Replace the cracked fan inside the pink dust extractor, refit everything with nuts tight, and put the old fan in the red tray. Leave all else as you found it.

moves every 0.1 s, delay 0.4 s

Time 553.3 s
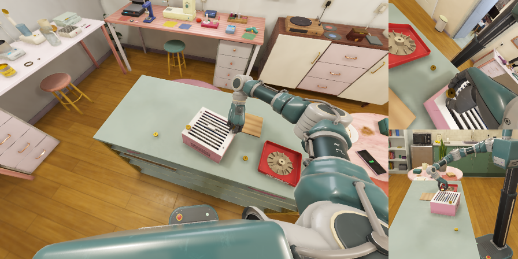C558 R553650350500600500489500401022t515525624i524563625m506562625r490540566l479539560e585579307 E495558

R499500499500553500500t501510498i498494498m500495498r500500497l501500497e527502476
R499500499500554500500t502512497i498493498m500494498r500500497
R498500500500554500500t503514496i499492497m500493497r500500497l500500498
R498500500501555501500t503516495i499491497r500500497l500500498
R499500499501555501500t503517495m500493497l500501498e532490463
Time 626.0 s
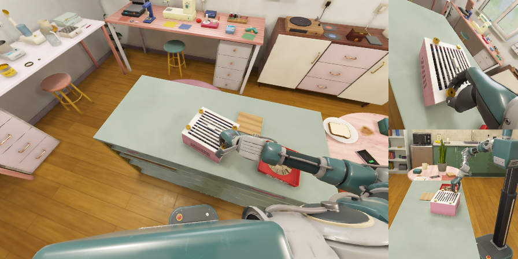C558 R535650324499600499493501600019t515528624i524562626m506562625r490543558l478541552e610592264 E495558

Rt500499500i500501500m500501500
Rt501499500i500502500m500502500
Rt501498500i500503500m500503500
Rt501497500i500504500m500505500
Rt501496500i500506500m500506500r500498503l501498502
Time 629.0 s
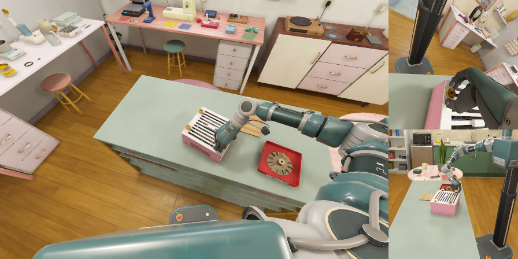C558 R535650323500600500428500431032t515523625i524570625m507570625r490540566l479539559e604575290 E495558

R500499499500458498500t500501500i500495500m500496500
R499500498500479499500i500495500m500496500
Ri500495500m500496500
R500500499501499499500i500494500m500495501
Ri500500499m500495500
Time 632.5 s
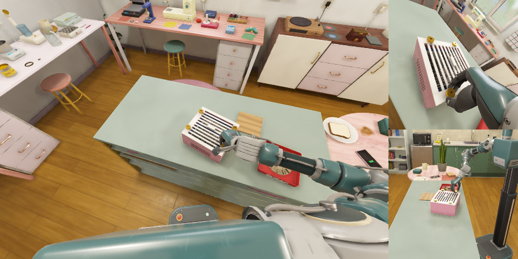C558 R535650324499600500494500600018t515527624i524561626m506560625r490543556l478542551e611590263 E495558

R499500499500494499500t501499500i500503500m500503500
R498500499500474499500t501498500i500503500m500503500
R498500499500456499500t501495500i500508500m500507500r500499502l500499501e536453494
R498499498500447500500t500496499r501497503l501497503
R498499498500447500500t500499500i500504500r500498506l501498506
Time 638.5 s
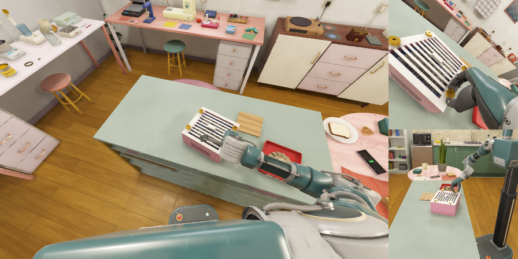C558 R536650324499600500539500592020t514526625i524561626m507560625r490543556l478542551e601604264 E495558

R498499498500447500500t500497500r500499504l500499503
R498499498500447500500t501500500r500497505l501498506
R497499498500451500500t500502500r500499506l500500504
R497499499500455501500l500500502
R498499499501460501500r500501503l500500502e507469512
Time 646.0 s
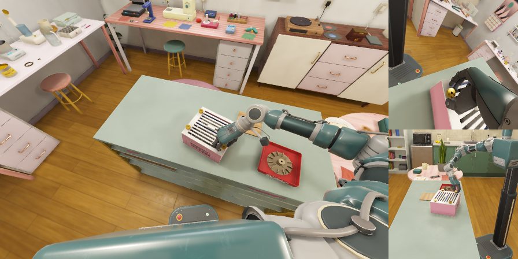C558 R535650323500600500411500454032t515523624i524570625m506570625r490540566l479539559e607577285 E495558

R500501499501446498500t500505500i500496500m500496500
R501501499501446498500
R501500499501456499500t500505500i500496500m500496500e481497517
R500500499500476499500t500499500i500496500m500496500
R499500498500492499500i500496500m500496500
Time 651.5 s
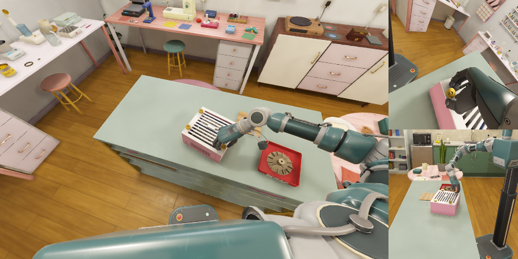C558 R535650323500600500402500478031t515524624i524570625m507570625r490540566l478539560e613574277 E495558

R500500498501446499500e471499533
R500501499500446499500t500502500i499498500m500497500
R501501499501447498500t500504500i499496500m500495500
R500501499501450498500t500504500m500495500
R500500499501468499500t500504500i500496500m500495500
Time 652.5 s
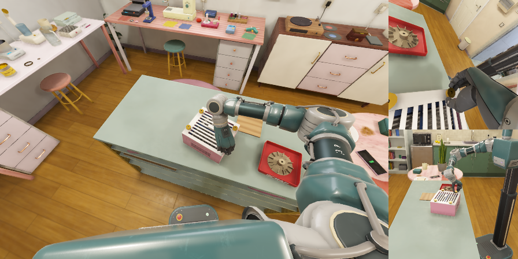C558 R536650323499600500539500408022t515527624i523565625m507563626r490540566l478539560e588579305 E495558

Rt500503500i500500499m500497499
R498500499t500507499i500498499m499495499r500500498l501501499
R498500499500512500500t501511498i499496499m499493498r500500497l501500497e504498498
R498500499500533500500t501513497i499494498m499493497r500500497l501500497
R498500499500549500500i499493498m500492497r500500497l501500497
R498500499500554501500t500512497m500491497r500500497
R498500499500554501500t500514496i499492498m500491496r500500497l500500498e529497473
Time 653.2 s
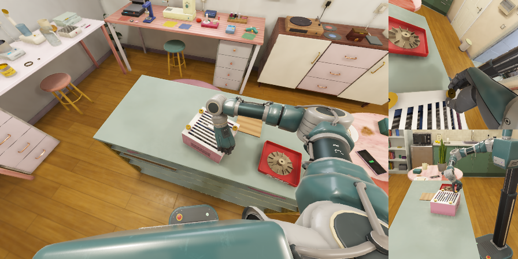C558 R536650323500600500539500408020t515526624i524561625m506561626r490540565l479539559e588579305 E495558

R498500499500554501500i498493498r500500497l500500498
R498500500500554500500t501515496m499490496l500501498
R498500500500554500500t501514497m499491497r500501497l500501498
R499500500500554501500t501516496m500490496l500501498e527487465
R499500501501554501500t501518495i499492497
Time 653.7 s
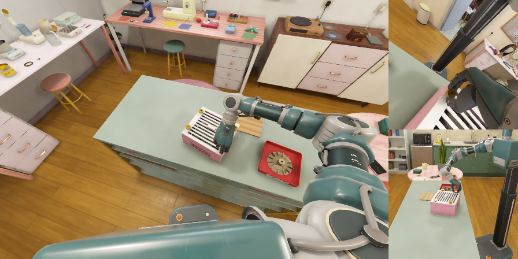C558 R535650323500600500452500412018t515527624i524559625m506561626r490540560l479539555e601579293 E495558

R499500501501549501500t501516496i499493498r500501499l500501499
R500500500500541501500t501517495i499492497
R500500500500536500500t502518495m499489495r500501499l500501499
R499500500500534500500r499501499
R499500499500533501500r499502499e505501485
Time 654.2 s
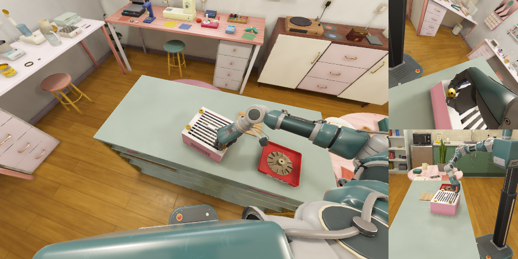C558 R535651323501600500400501493018t515527624i524560625m507561626r490541557l478541552e614573276 E495558

R499500499500533501500t501516495e503511482
R500500499500533500500t501512496i498495498m499491496e501519480
R500500499500537500500t501513496i498494498e497526481
R500500499500542500500t501515496i498493498m499490496
R500499500500535500500t502517496i499492498m499489495
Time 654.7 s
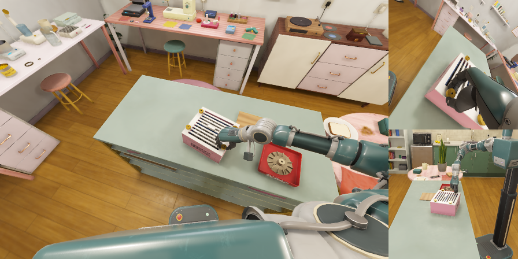C558 R535651324500600500413500550018t515528624i524559625m507561626r490542556l478542551e617571269 E495558

R500499500500519500500t502518495i499491497m499488494
Rt502515496i499493497m499489495
Rt503513497i498495498m499490496
Rt503515496i498494498m499489495
Rt503517495i498493498
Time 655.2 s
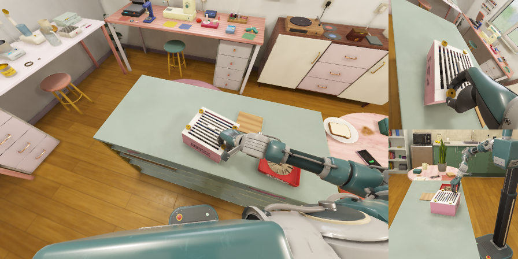C558 R535651324499600500464500593018t514528624i524559625m506561626r490543556l478542551e615585261 E495558

Rt503518495i499492498m500488495
R500499499500510499500i499492497
R500500499500528500500
R500500499500532500500
R500499499500519500500
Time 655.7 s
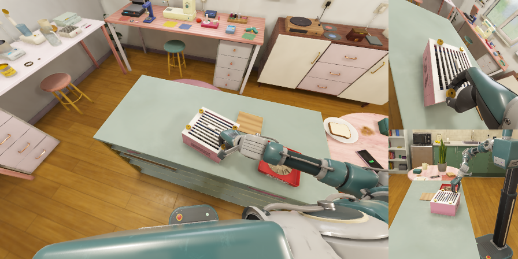C558 R535651324500600500466500594018t515528624i524560625m506561626r490543556l478542551e615585261 E495558

hold
hold
R500499499499515499500
R500499499499531500500
R499499499500537500500t506518495i497491497
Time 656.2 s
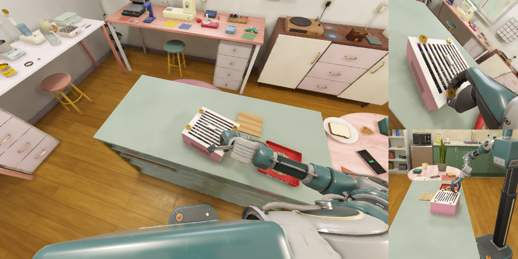C558 R535651324499600500500500600017t513528624i525559625m507561626r490543556l478542551e609595261 E495558

R500499499500535500500e468532507
R498499499499523500500t509518495
hold
Rt512518495
R497499499500500500500
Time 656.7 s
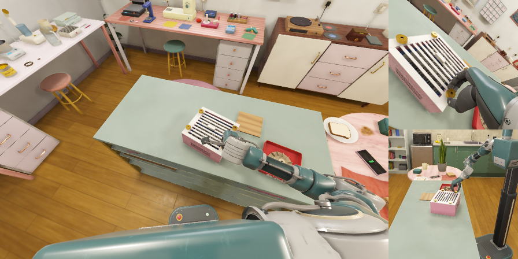C558 R535651324500600500535500594016t511528624i524560625m506559625r490543556l478542551e601606262 E495558

hold
hold
Rt507509498i499495499m500495498
Rt499500500i500499500m500499500
R497498499t500499500i500501500m500501500
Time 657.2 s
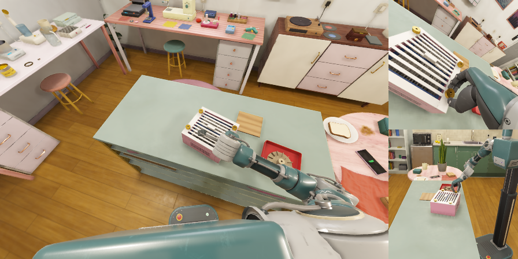C558 R535650324500600500554500584016t510528624i524560625m507559625r490543556l478542551e594611263 E495558

Rt501499500i500502500m500502500
Rt501498500i500502500
Rt501498500i500503500m500502500
Rt503493500i500509500m500511499r500498504l500499503
Rt504495500m499512499r500499504
R499500499t504498501m500507500r500498507l501498506
R499499499t502501500m500501500r500500504l501499503
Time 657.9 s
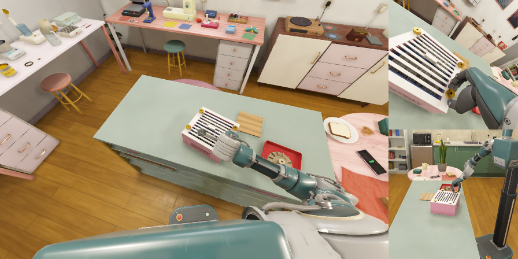C558 R535650324500600500554501584023t510525624i524563625m507562626r490543556l478542551e595611263 E495558

R499495499t501502500r500501503l500500503
R499488499r500500502l500500502
R500481499500499500500r500500502
R501476498500498499500l501500501
R505475497501495499500r500499501l501500501
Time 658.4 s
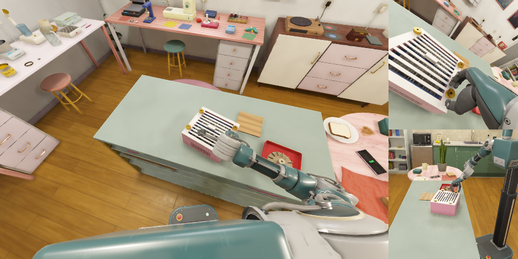C558 R535649324499600500554501584035t514521624i524571626m506572625r490542563l478540557e595611264 E495558

R509478496500493500500
R514483494500491500500r500499501l500499501e527472493
R518486492500490500500
R523489490500490500500
R526492489500490500500
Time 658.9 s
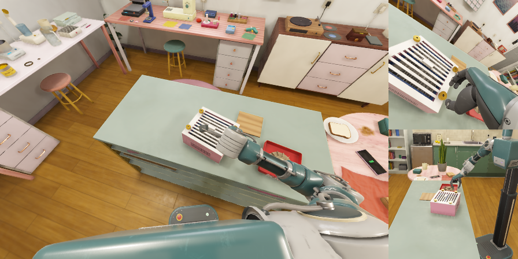C558 R538638323500600500548500588034t514522624i524571626m506572625r490541565l479540559e599606265 E495558

R530495488500489500500
R532497487500489500500
R529498489500490500500
R522499491500490500500
R515499494500490500500
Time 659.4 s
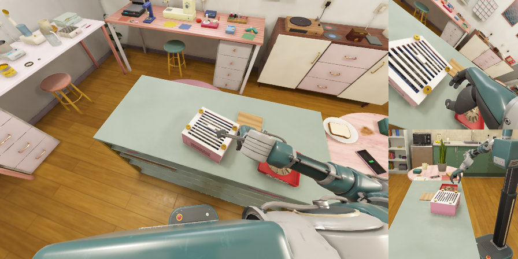C558 R551633319500600500531500595034t514522624i524571626m506572625r490540566l478539559e617582256 E495558

R510499495500491500500
R506500497500493500500
R503500498500496500500
R501500498
hold
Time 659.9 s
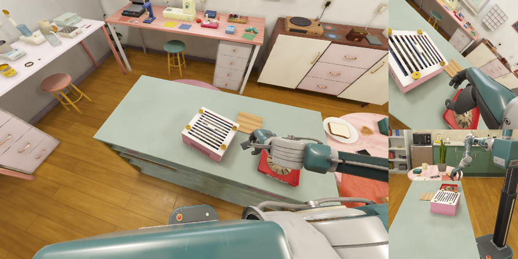C558 R563633315500600500513500599034t514522624i524571626m506572625r490540566l478539559e623545254 E495558

hold
hold
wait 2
R498499501
hold
hold
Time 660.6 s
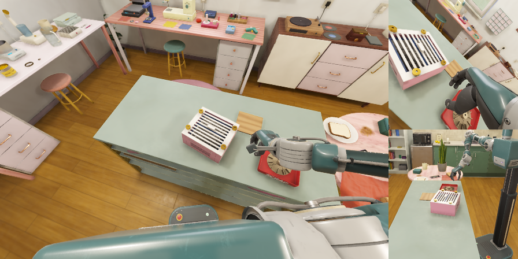C558 R564633314500600499509501600034t514522624i524571626m506572625r490540566l478539559e623541254 E495558

hold
hold
hold
hold
hold
hold
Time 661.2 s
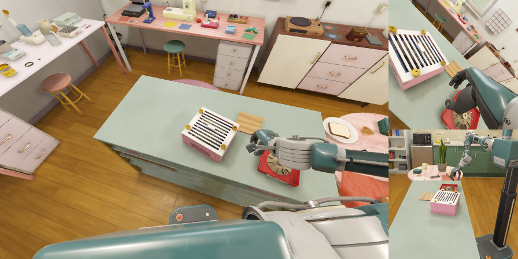C558 R564633315500600500509500600034t514522624i524571626m506572625r490540566l478539559e623541254 E495558

hold
hold
hold
hold
hold
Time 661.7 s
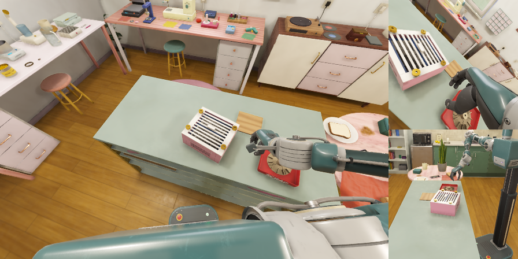C558 R564633314500600500509500600034t514522624i524571626m506572625r490540566l478539559e623541254 E495558

done
